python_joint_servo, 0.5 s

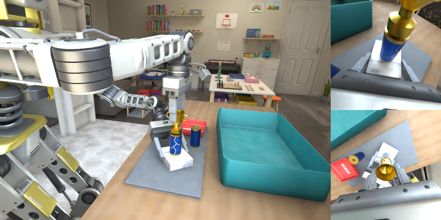R joints 88 26 -81 80 -93 97 83, 513 -117 170, 0 0 -100, -50 -87 0, 48. L joints 39 10 -51 78 -116 48 -35, 510 -105 29, 26 -79 -56, -95 -32 0, 80. Torso joints 353. Base. Camera 434 -677 384, 7 94 -33, 100 -7 2
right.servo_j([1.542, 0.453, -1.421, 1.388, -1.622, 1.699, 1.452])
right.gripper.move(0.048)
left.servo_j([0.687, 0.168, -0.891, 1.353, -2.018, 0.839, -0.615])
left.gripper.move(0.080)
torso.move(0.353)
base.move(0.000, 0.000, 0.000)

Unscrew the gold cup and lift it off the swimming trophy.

right.servo_j([1.549, 0.453, -1.432, 1.386, -1.614, 1.694, 0.373])
right.gripper.move(0.038)
left.servo_j([0.686, 0.169, -0.891, 1.355, -2.022, 0.836, -0.617])
left.gripper.move(0.070)
